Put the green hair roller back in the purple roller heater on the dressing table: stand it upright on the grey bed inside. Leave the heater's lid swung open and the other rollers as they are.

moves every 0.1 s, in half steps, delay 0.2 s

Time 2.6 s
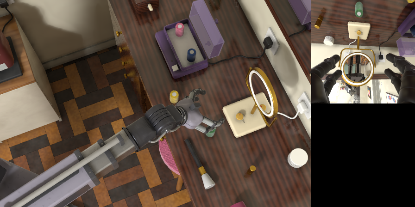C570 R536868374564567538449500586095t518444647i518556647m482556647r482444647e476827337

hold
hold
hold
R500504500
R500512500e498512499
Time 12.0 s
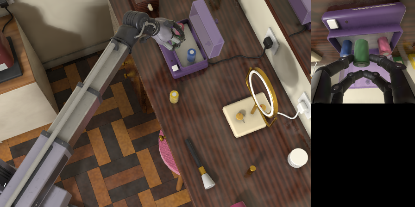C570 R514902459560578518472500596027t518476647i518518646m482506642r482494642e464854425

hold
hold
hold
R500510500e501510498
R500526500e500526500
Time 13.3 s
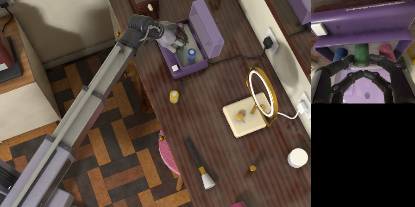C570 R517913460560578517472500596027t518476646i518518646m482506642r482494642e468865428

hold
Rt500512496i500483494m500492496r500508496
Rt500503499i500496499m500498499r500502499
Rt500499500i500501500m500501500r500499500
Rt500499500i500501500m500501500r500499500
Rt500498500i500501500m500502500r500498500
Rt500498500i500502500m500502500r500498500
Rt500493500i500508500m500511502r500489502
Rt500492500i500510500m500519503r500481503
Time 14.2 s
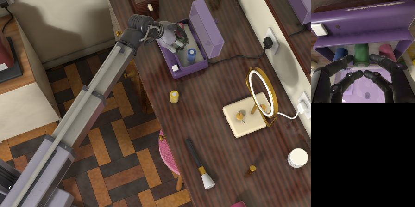C570 R517913461560578517472500596032t518473647i518521647m482508643r482492643e468865428

Rt500496500m500519503r500481503
Rt500501500m500513502r500487502
R498498499501500498500t500503500m500507501r500493501
R492494498503500495500
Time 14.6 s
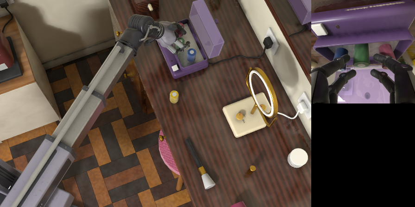C570 R517913461560578517472500596048t518466647i518530647m482526646r482474646e468865428

R477486494502500490500
R449476486504500482500m500501500r500499500
R427470477506500478500
R411472472507500481500
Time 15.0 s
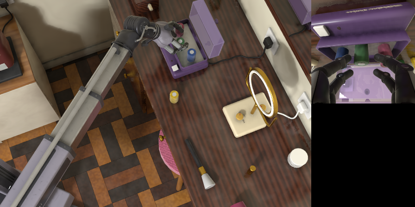C570 R514911460564575518472500596046t518469647i518531647m482530646r482470646e464865427

R413480473504500486500
R424488478502500492500
R443494485502500496500
R473498492501500498500
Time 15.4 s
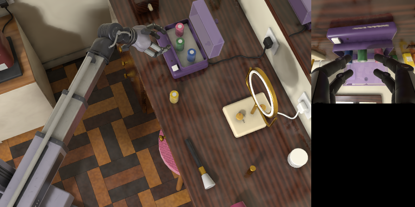C570 R496905454572566521472500596046t518469647i518531647m482530646r482470646e444865419

hold
hold
hold
R500500500
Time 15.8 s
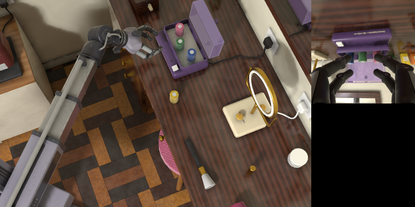C570 R491905453573565521472500596046t518469647i518531647m482530646r482470646e436865417

hold
hold
hold
hold
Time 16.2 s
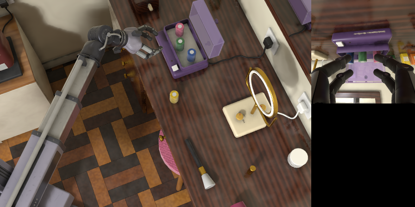C570 R491905453573565521472500596046t518469647i518531647m482530646r482470646e436865417

hold
hold
hold
hold
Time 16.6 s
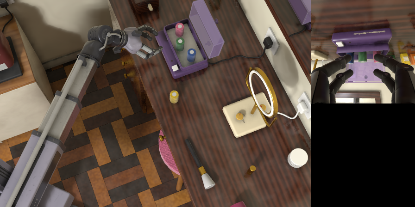C570 R491905453573565521472500596046t518469647i518531647m482530646r482470646e436865417

done
